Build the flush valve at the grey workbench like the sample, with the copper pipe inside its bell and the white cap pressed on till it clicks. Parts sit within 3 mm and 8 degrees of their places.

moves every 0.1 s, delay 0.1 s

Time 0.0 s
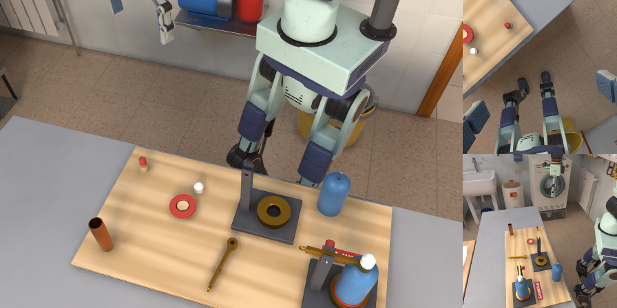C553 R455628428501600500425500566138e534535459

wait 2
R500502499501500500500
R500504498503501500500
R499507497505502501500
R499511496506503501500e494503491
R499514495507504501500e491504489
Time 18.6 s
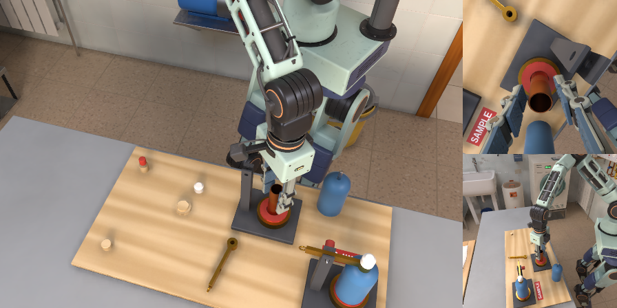C553 R522681364499600502452498588042e490565431

R502469501
R507468503
R516472505e508488510
R527479507500500499500
R538485509
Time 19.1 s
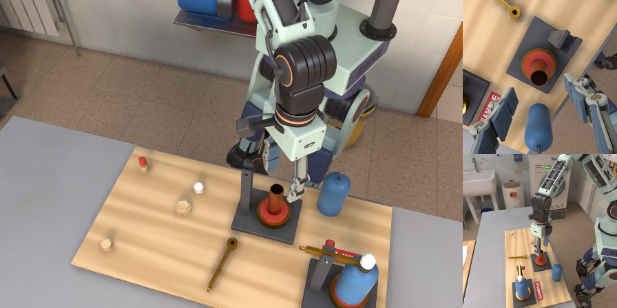C553 R525666366499600501452498588075e494558437

R544490509
R545494509e517492494
R540497508500500499500e514495493
R532500507e511496493
R522502504e508498494
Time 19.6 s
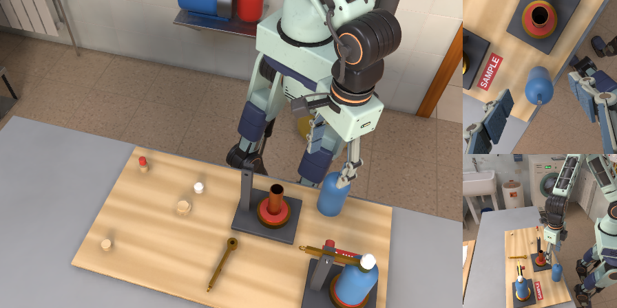C553 R547661371500600501452499588080e504552436

R512504502e504501496
R506504501e501502497
Re499501499
hold
hold
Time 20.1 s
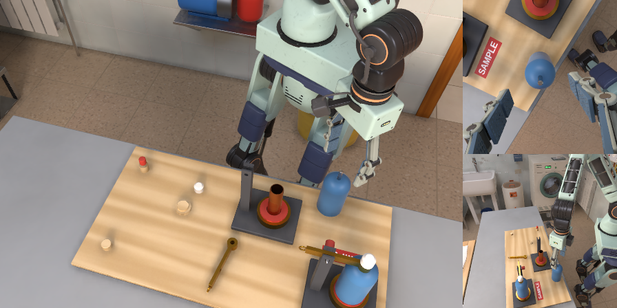C553 R554662372500600501452499588080e507552433

R500510500
R500522500
R500533500
R500538501e497514480
R500535501e497514481
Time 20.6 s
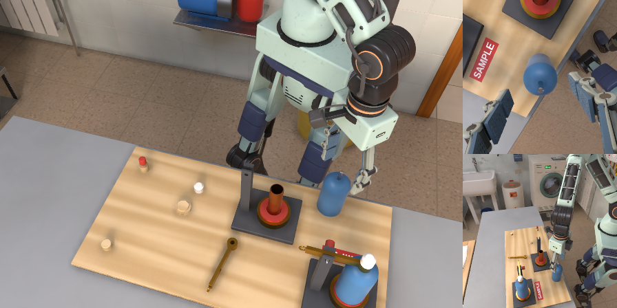C553 R554671372500600501452499588080e506555429

R500528500e499511485
R500519500e500507490
R500512501e500505494
R500506501
hold
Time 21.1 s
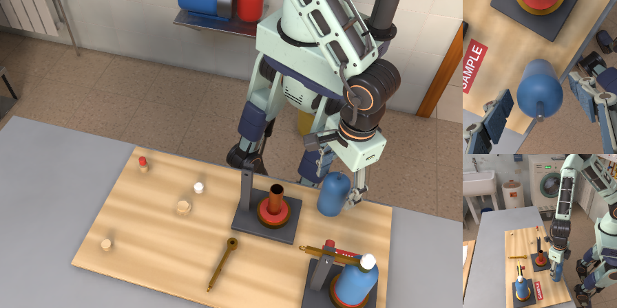C553 R554685372501600501452499588080e505561421

hold
R500500500500500500464
hold
hold
hold
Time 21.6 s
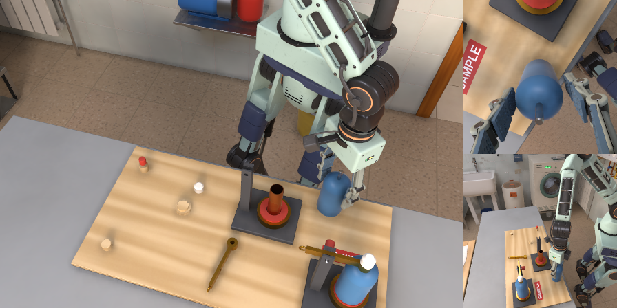C553 R554685372501600501452499588062e505561421

hold
hold
R500498500
R499489500
R498477499
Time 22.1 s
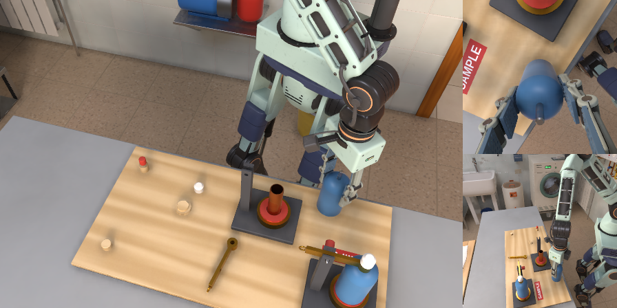C553 R554685372501600501452499588054e505561421

R492464496e497486521
R485454494e494485527
R478451491e492487528
R474454489e493491524
R473462487e494495517
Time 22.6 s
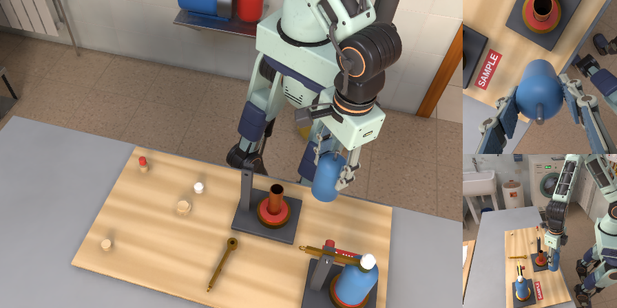C553 R547664369501600501452499588054e503554433

R473470487e494498511
R470480490e492500510
R466488496499500501500e490501511
R465494499e489502512
R468497501
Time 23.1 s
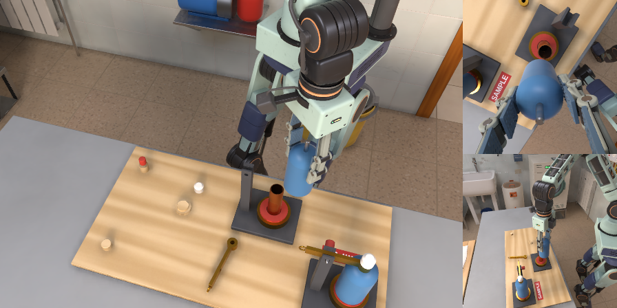C553 R530652364500600501452499588054e499553440

R480502501
R490505500
R497503500
hold
hold
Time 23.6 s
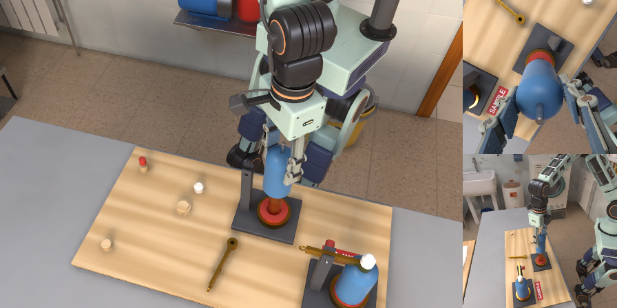C553 R522654364500600501452500588054e495555443

hold
R500507500
R500516501
R501524501
R501528501e492512488
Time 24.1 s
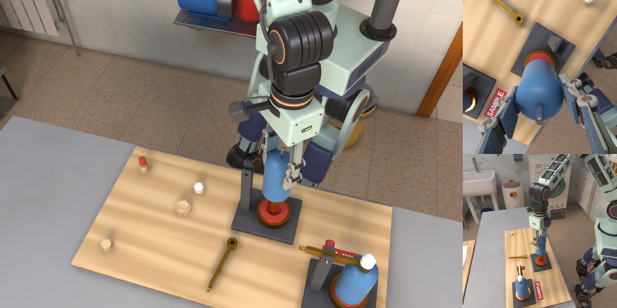C553 R522659365500600501452499588054e495556441

R501528501e491513488
R501525500500500499500e494511489
R500519501
R500514500
R500510500
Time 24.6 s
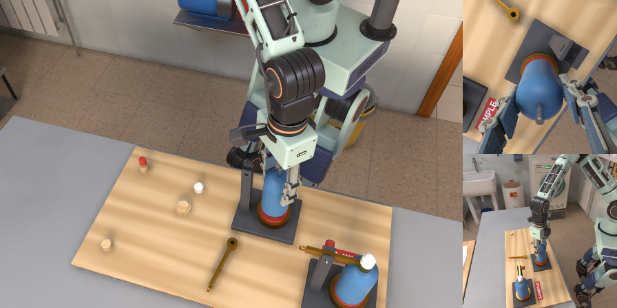C553 R522673365501600501452499588054e491561436

R500506500
R500501501
hold
R500498500
hold
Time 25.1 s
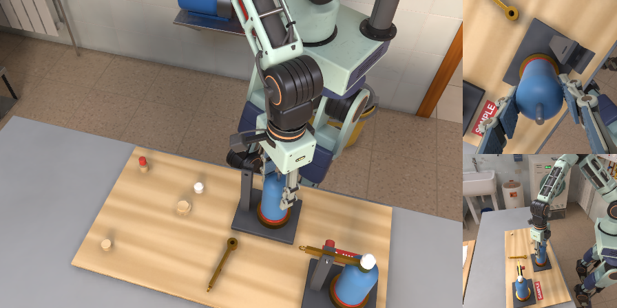C553 R522676365501600501452500588054e491563434

R500500500500500500516
hold
hold
hold
R500498500
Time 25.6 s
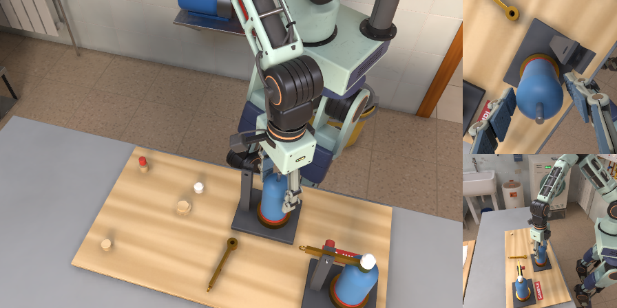C553 R522676365501600501452500588070e491563434

R500489500
R500478500500500500460
R500465500500498500500e504489514
R499457498500495500500e504489515
R496460491500492500500e502495507
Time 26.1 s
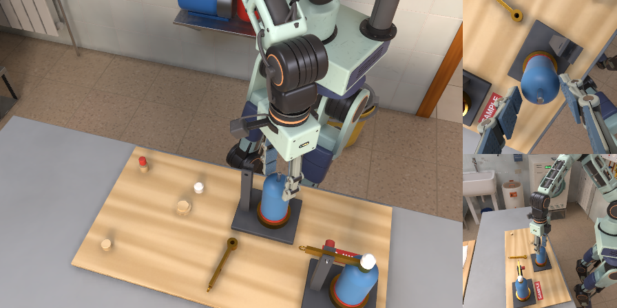C553 R522664364501600500450500587050e492559438

R493469483500490500500
R488484475501490500500
R484498472501490500500
R478515473500488500500
R473528478499486500500e483528482
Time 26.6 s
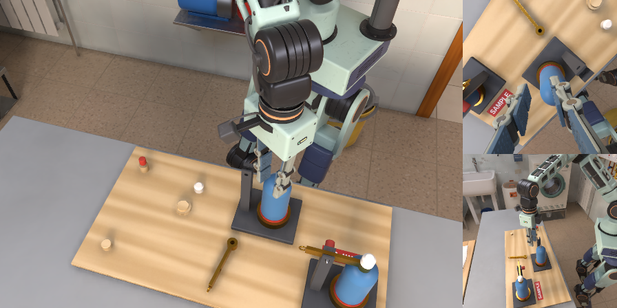C553 R516654353501600501435500576030e492561435

R470538484499485500500e480532485
R470542487499485501500e481531488
R471544487499484501500
R475543485499485501500
R483539486499487501500
